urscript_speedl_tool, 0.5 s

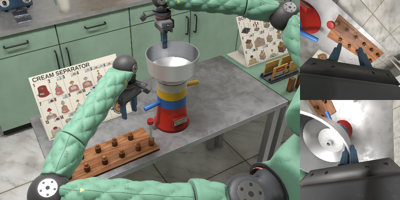R 40 689 1315, 3 99 -12, -29 12 95, 5. L -108 815 1005, 0 100 0, -61 0 -79, 50. Base. Camera 1046, -2 60 80, 100 3 0

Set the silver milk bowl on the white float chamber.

speedl(in_tool([0.000, 0.001, 0.011, -0.02, 0.00, 0.00]), a=5) # right
rq_move(200) # right
speedl(in_tool([0.000, 0.000, 0.000, 0.00, 0.00, 0.00]), a=5) # left
rq_move(140) # left
set_base([0.000, 0.000, 0.000])
